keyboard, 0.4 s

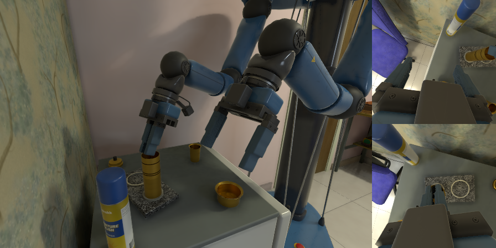R -97 207 419, -31 88 -35, -75 0 66, 9. L 72 154 305, -45 85 -27, -52 0 85, 94. Base. Camera 361, 0 32 95, 100 1 0

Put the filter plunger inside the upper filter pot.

R> f7 z15
